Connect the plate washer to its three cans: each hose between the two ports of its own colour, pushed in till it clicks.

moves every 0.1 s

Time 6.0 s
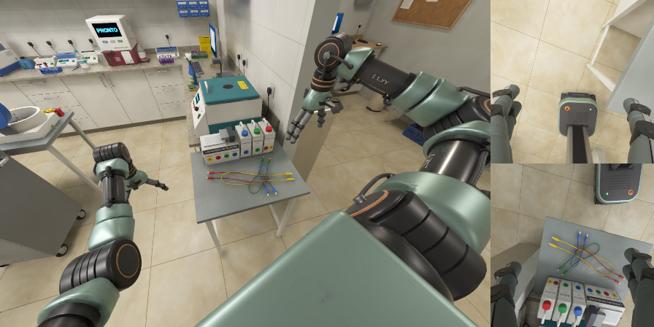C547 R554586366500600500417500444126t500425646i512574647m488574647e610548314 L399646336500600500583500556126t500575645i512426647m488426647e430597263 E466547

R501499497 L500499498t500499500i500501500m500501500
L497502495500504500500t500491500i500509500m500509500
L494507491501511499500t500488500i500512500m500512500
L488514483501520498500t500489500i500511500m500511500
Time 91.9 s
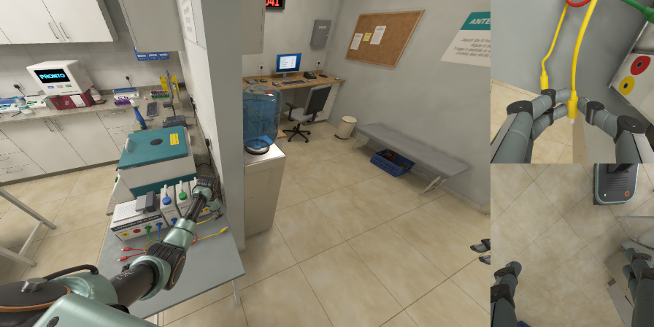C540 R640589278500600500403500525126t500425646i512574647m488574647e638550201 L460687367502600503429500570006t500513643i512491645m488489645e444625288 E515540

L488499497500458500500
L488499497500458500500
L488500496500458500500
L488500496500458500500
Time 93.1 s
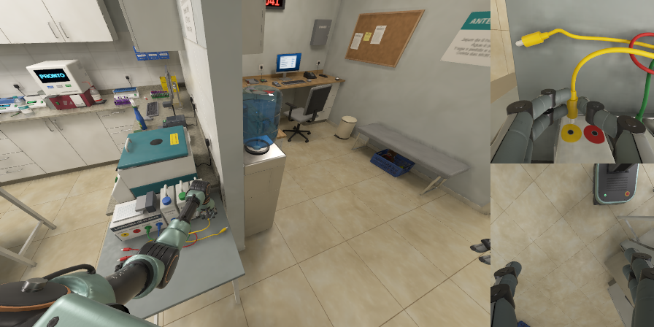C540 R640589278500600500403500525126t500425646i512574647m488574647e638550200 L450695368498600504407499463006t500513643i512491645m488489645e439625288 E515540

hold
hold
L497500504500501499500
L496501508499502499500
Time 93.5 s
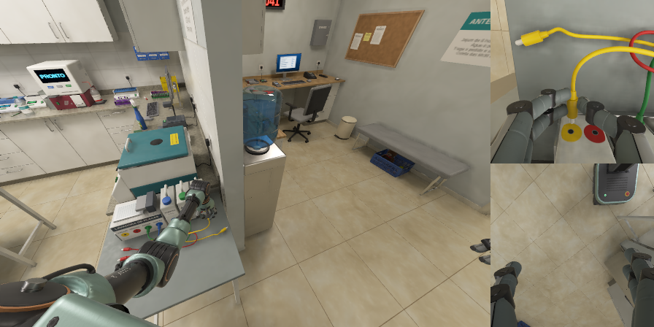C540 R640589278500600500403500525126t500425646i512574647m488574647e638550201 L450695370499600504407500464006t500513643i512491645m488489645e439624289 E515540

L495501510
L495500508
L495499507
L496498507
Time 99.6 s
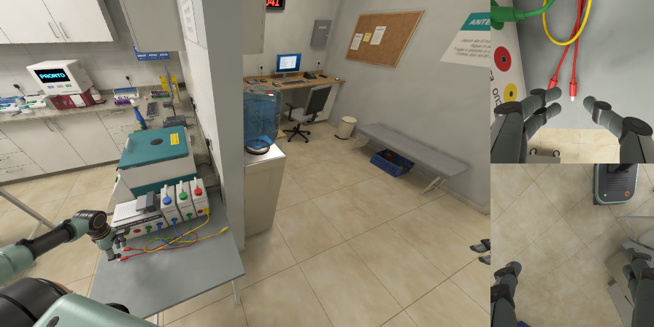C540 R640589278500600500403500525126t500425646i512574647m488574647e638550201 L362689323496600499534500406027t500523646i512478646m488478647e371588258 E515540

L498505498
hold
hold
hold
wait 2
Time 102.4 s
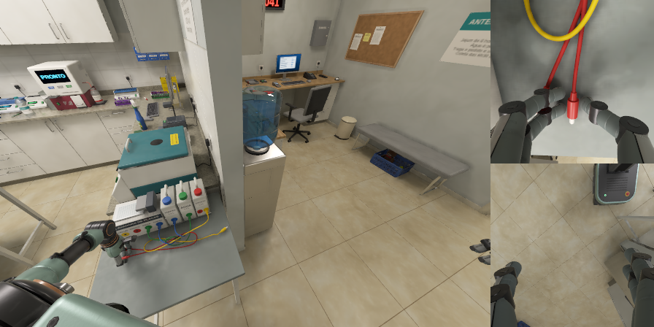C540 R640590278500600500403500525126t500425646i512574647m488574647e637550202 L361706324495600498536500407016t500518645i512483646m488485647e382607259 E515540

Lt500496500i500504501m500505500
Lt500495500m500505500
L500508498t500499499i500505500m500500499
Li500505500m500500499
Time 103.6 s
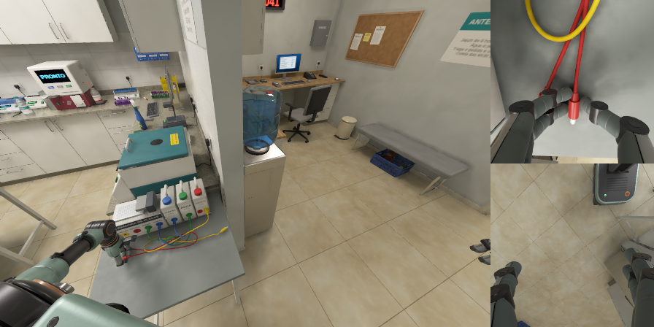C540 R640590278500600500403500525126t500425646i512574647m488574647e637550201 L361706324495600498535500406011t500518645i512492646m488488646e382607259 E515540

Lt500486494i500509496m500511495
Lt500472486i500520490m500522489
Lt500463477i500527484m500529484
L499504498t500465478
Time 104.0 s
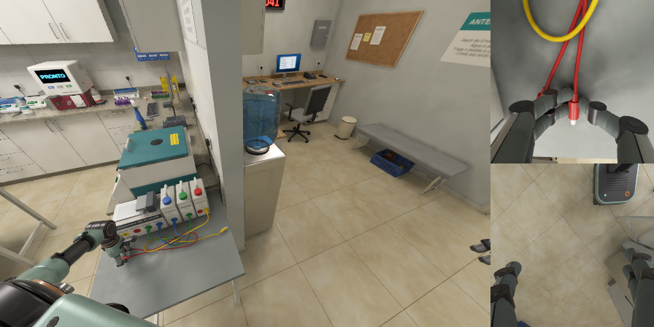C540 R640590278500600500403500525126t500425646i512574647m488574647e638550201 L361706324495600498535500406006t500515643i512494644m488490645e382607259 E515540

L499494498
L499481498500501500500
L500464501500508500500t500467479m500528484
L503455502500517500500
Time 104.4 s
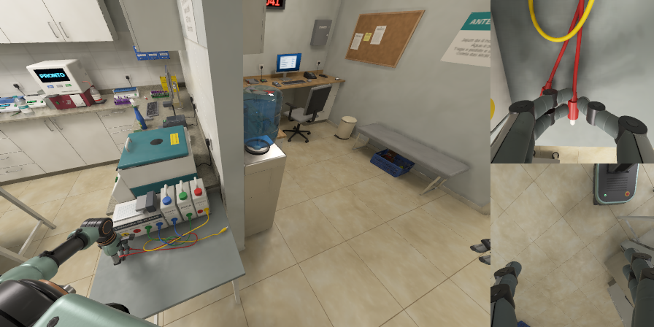C540 R640589278500600500403500525126t500425646i512574647m488574647e638550201 L362698323494600498531500405005t500514643i512493645m488490646e377599256 E515540

L508463504500529499500
L510474507500539499500
L510487509500543499500
L509496510500544498500
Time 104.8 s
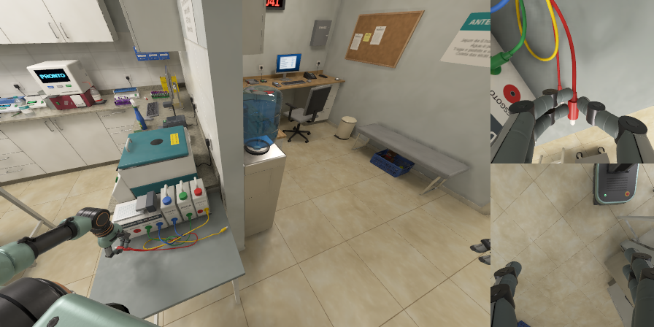C540 R640589278500600500403500525126t500425646i512574647m488574647e638550201 L365687326495600501481500402005t500514643i512493645m488490646e371587258 E515540

L509499510499545498500
L509499510499546499500
L509500509500544499500
L509501508500541499500
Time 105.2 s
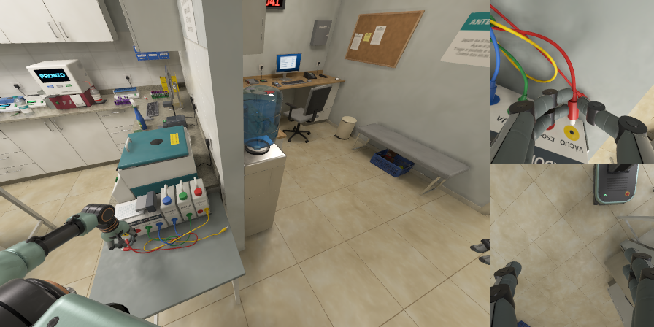C540 R640589278500600500403500525126t500425646i512574647m488574647e638550201 L369687331498600502425500434005t500514643i512493645m488490646e373592259 E515540

L505508509500532500500
L502515510500522500500
L499517510500511500500
L498515509
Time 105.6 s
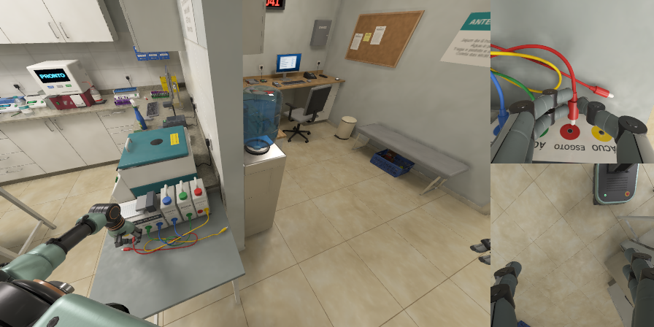C540 R640589278500600500403500525126t500425646i512574647m488574647e638550201 L370692335499600502407500464005t500514643i512493645m488490646e380602262 E515540

L498508504
hold
hold
L500499499
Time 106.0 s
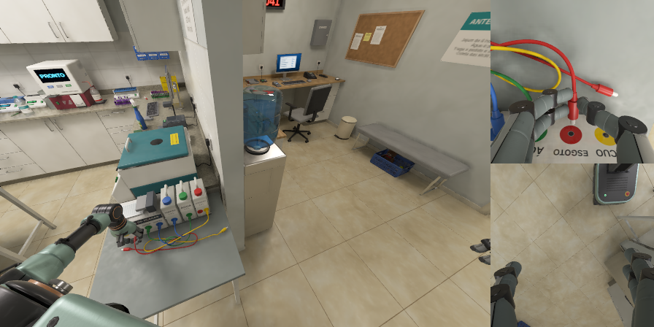C540 R640589278500600500403500525126t500425646i512574647m488574647e638550201 L370695337499600502407500464005t500514643i512493645m488490646e382604263 E515540

L500500500
L498500504500501500500
L497500508500502500500
L497500509
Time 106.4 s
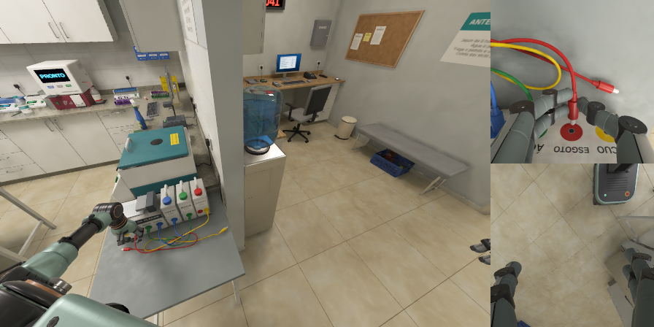C540 R640589278500600500403500525126t500425646i512574647m488574647e638550201 L369695339499600502406500465005t500514643i512493645m488490646e384606265 E515540

L497500508
L497499507
L497499507
L497499507
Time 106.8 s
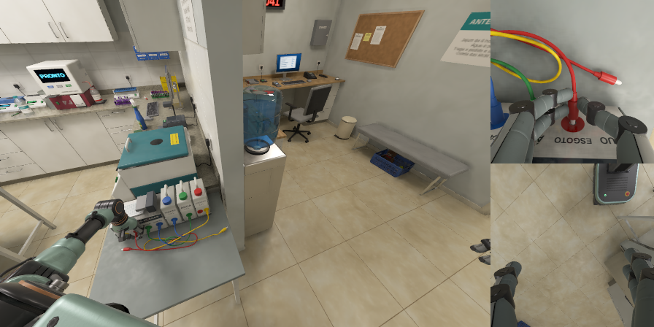C540 R640589278500600500403500525126t500425646i512574647m488574647e638550201 L368695342499600502406500465005t500514643i512493645m488490646e386607269 E515540

L497499508
L497499507
hold
hold
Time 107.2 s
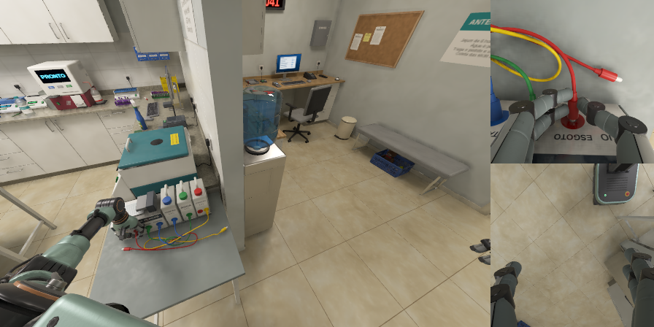C540 R640589278500600500403500525126t500425646i512574647m488574647e638550201 L367695344499600502406500465005t500514643i512493645m488490646e388608272 E515540

hold
L497499506
L496498509
L496498511
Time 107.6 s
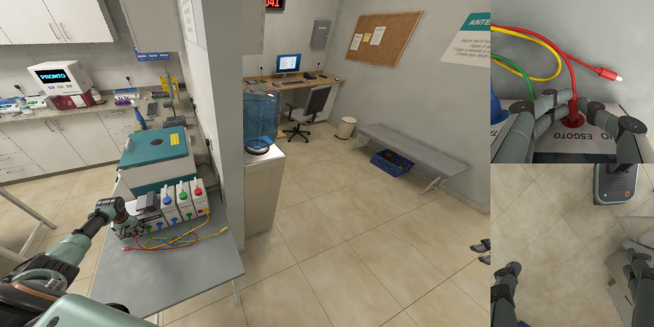C540 R640589278500600500403500525126t500425646i512574647m488574647e638550202 L367695345499600501406500465005t500514643i512493645m488490646e388608273 E515540

L495499512
L494499514
L494499514
L495499513
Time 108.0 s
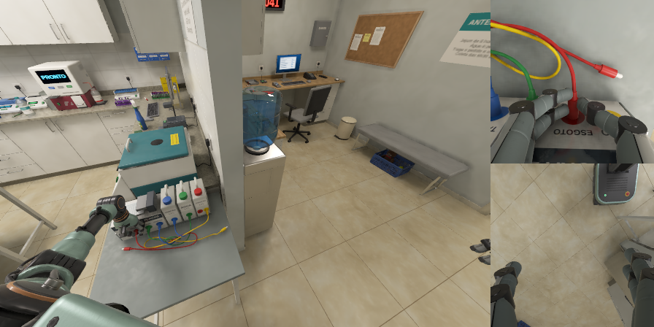C540 R640590278500600500403500525126t500425646i512574647m488574647e637550202 L366695346499600500406500465005t500514643i512493645m488490646e389609277 E515540

hold
L496499509
L498499505
L499499501
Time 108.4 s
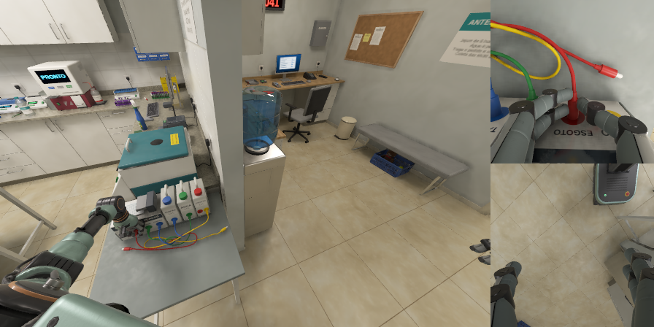C540 R640589278500600500403500525126t500425646i512574647m488574647e638550202 L366695345499600501406499465005t500514643i512493645m488490646e389608275 E515540

L501499498
L501499497
L501499498
hold
hold
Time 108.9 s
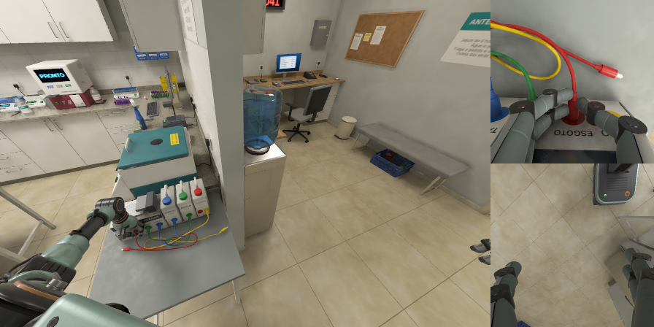C540 R640589278500600500403500525126t500425646i512574647m488574647e638550201 L367695344499600502406500466005t500514643i512493645m488490646e388608271 E515540

L500499499t500471482i500524486m500525486
L500499500t500483492i500510494m500512493
Lt500500501i500494500m500497499
Lt500507503i500488502m500491501
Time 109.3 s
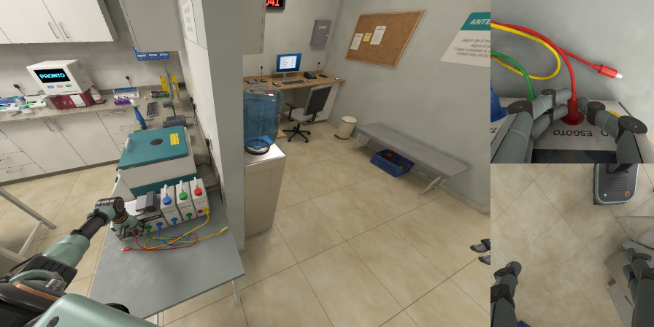C540 R640589278500600500403500525126t500425646i512574647m488574647e638550201 L367695344499600502406500466009t500515644i512490645m488487645e388608272 E515540

Lt500508503i500487502m500491501
Lt500508502m500492501
L500498498
L501490493t500502500
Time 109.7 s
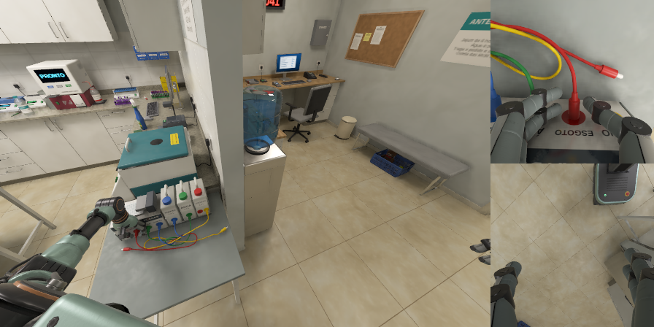C540 R640589278500600500403500525126t500425646i512574647m488574647e638550201 L367694344499600502406500465026t500523646i512479647m488479646e388608271 E515540

L503483488500499500500
L502481487500495500500
L500484488501488499500
L497490486502477499500
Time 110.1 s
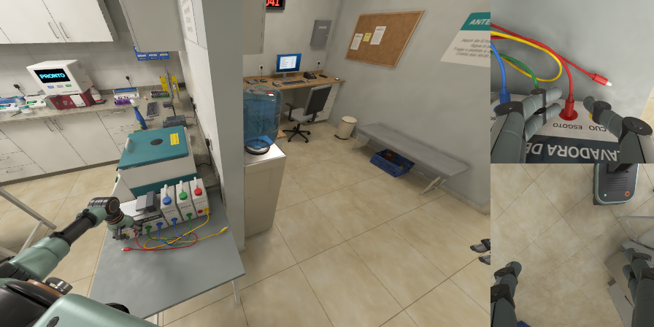C540 R640589278500600500403500525126t500425646i512574647m488574647e638550201 L368687339499600503411500454027t500523646i512479647m488478646e380601265 E515540

L495497482502466499500
L493499481502460499500
L492499481503457499500
L491499483503456500500
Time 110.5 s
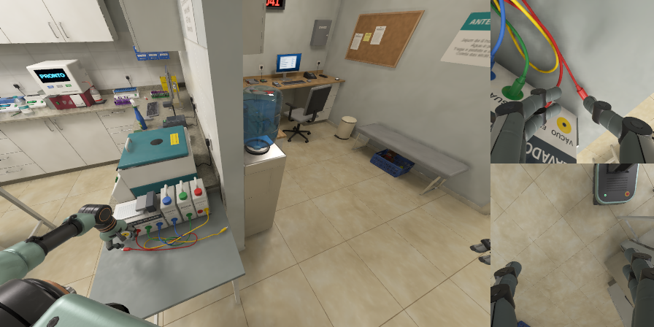C540 R640589278500600500403500525126t500425646i512574647m488574647e638550201 L365687332497600506452503412027t500523646i512479647m488478646e373592259 E515540

L490500486503456500500
L490501491502462500500
L491502495502469501500
L492505504501482501500
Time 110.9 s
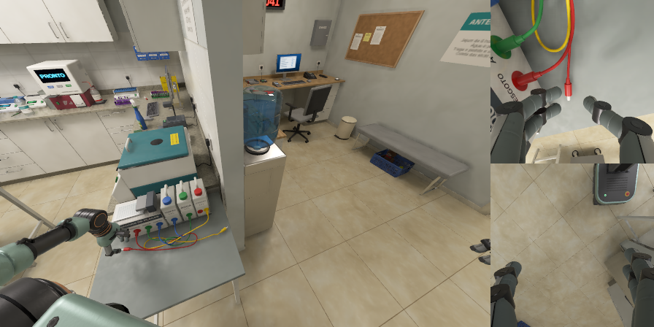C540 R640589278500600500403500525126t500425646i512574647m488574647e638550201 L361688329493600506500507400027t500523646i512479647m488478646e371587258 E515540

L493507510500492500500
L497505509
L499501503
hold
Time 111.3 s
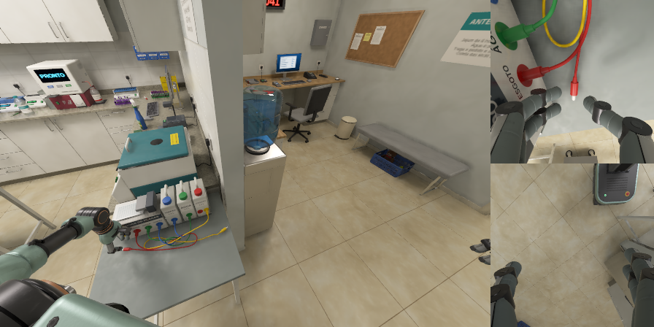C540 R640589278500600500403500525126t500425646i512574647m488574647e638550201 L359690332493600506504506400027t500523646i512479647m488478646e375594259 E515540

hold
L500510498503500502500t500499499i500501499
L499521498505500503500t500495499i500504499m500503500
L499526498505500502500t500498500i500502500m500502500
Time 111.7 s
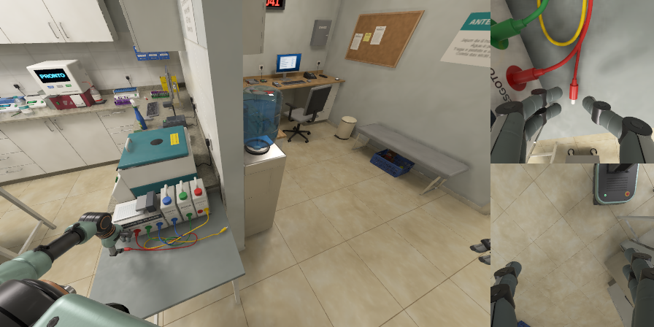C540 R640589278500600500403500525126t500425646i512574647m488574647e638550201 L359696332490599510504510401023t500521645i512480646m488479646e376598258 E515540

L499524499505500501500t500494498i500504499m500504499
L500522499503500501500t500501500i500500501m500501500
L501517499i500499500
L501509496498498499500
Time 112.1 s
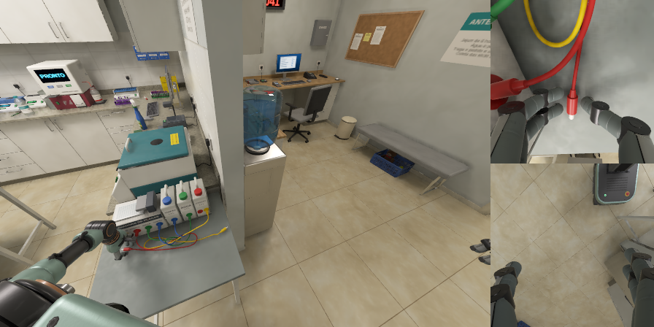C540 R640589278500600500403500525126t500425646i512574647m488574647e638550201 L359705332490599513504513401022t500520645i512481647m488481646e381605258 E515540

L500502493495497498500t500501501i500499500
L499500493492495497500
L499501494490494496500
L500502497493496497500
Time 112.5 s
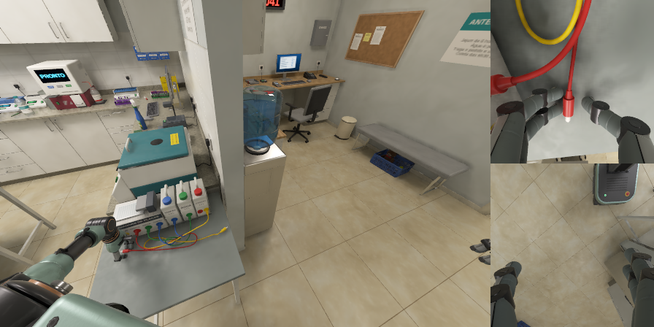C540 R640589278500600500403500525126t500425646i512574647m488574647e638550201 L359705329494600501512501401022t500520646i512480647m488481646e384608262 E515540

L500503499
L500503498
hold
L500503498
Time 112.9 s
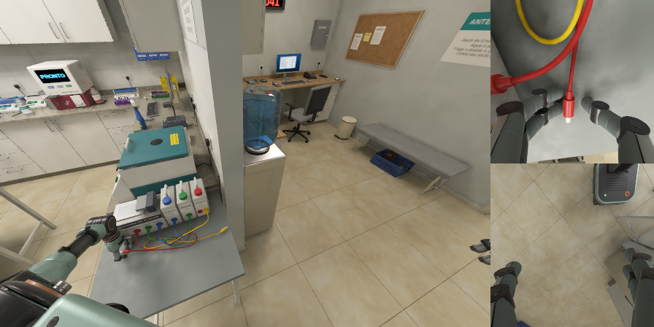C540 R640589278500600500403500525126t500425646i512574647m488574647e638550201 L359705329494600500512501401022t500520645i512480646m488481646e385608264 E515540

hold
Lt500501500
L500505499i500500501
L500507498t500496500i500503501m500504500
L500507498i500504501
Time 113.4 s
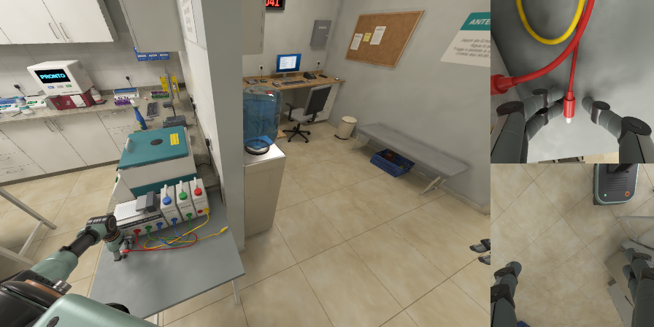C540 R640590278500600500403500525126t500425646i512574647m488574647e638550201 L358706330494600500512501401022t500521645i512481646m488481646e385609265 E515540

Lm500504500
Lt500495500i500504500m500505500
Lt500495500i500505500
Lm500505500
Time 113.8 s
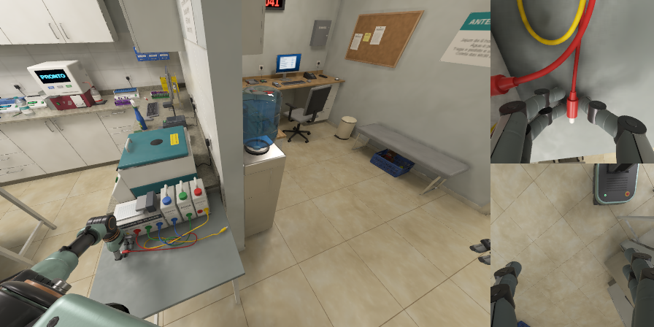C540 R640590278500600500403500525126t500425646i512574647m488574647e637550201 L358705330494600500512501401014t500516645i512484646m488486647e385609265 E515540

Lt500495500m500501500
Lt500501500i500504501
hold
Li500504500m500500499
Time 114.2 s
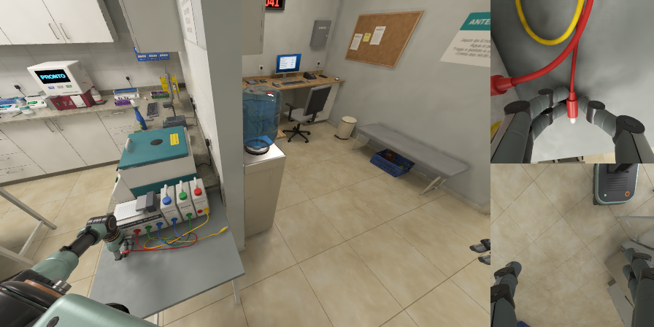C540 R640590278500600500403500525126t500425646i512574647m488574647e637550202 L358705330494600500512500401011t500516645i512488646m488486647e385609265 E515540

Li500504500
hold
Li500504500
Lt500493498i500504499m500505499
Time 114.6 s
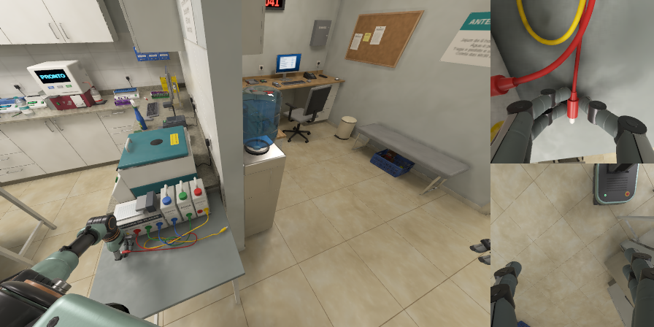C540 R640590278500600500403500525126t500425646i512574647m488574647e637550201 L358706330494600500512500401011t500516645i512490646m488486646e385609265 E515540

Lt500478489i500515493m500517493
Lt500466479i500525486m500527486
L499504497t500464476i500528484m500529484
L500494495
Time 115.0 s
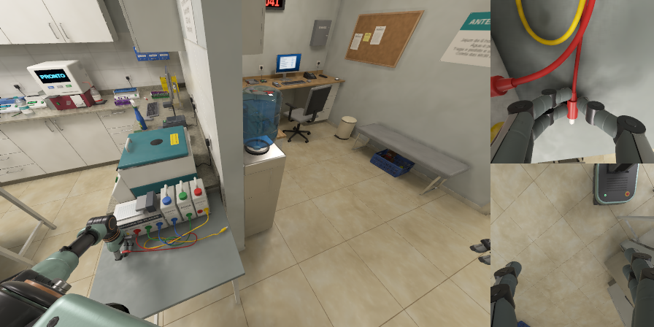C540 R640590278500600500403500525126t500425646i512574647m488574647e638550201 L359706329494600500512500401005t500513643i512492645m488489646e385609264 E515540

L502481493
L510464498501504500500t500467478
L520456504500509500500
L535463510500515500500
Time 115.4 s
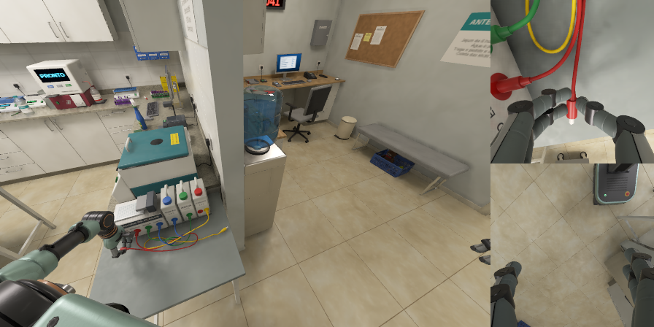C540 R640589278500600500403500525126t500425646i512574647m488574647e638550201 L364694329494600500506501400005t500512643i512491645m488488646e377598259 E515540

L546474516500520499500
L550487520500522499500
L551495523499523499500
L549500522499523499500
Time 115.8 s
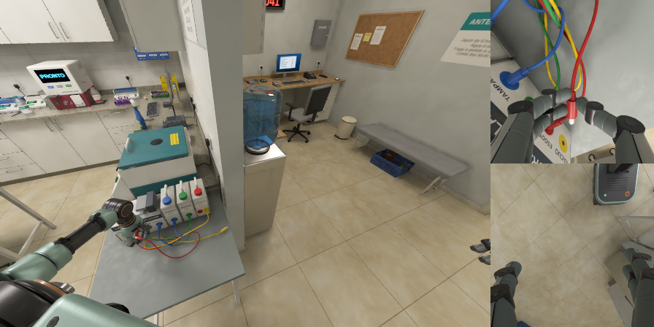C540 R640589278500600500403500525126t500425646i512574647m488574647e638550201 L384687337495600501475500403005t500512643i512491645m488488646e381604261 E515540

L549500522500523499500
L550500520500523500500
L552499519500524500500
L552499519500524500500
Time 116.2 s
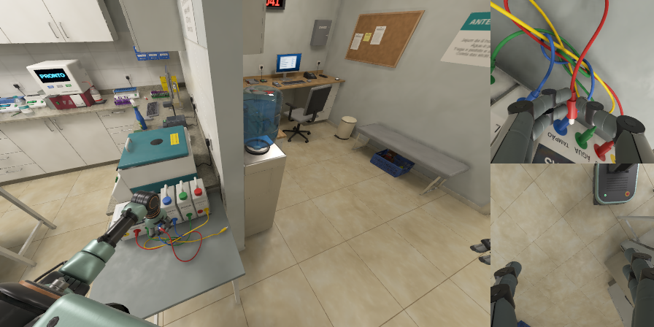C540 R640589278500600500403500525126t500425646i512574647m488574647e638550201 L405687346496600502444500417005t500512643i512491645m488488646e397618267 E515540

L551500519500523499500
L552500519500523499500
L550500518500523500500
L549499518500523500500
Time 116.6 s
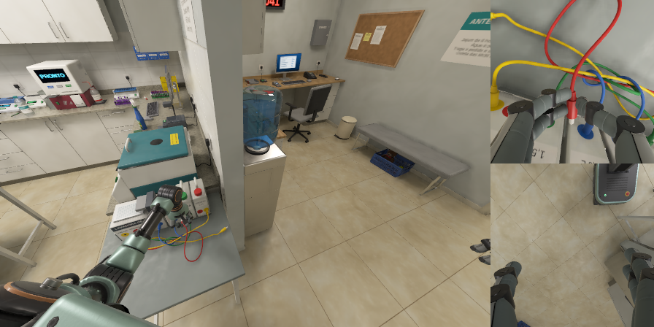C540 R640589278500600500403500525126t500425646i512574647m488574647e638550201 L427687355498600503419500441005t500512643i512491645m488488646e415626274 E515540

L547501517500521500500
L534508516500516500500
L521515514500511500500
L506517512
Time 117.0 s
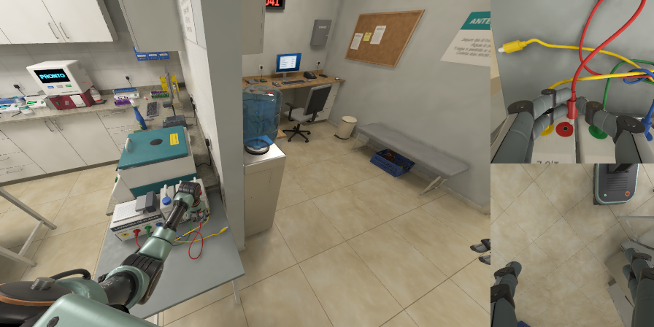C540 R640589278500600500403500525126t500425646i512574647m488574647e637550201 L442690362498600503407499462005t500512643i512491645m488488646e430627282 E515540

L499515509
L496509505
hold
hold
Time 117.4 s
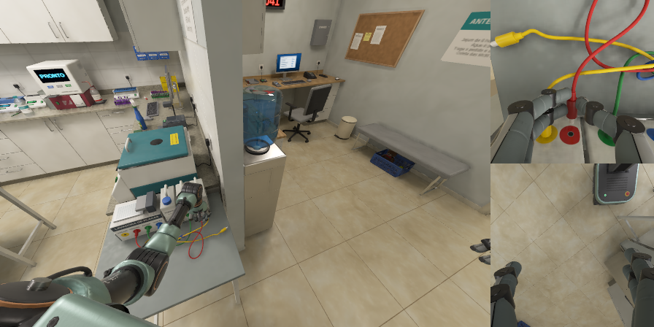C540 R640589278500600500403500525126t500425646i512574647m488574647e638550201 L442695365498600503407499463005t500512643i512491645m488488646e433626284 E515540

hold
hold
hold
L496500505499502499500
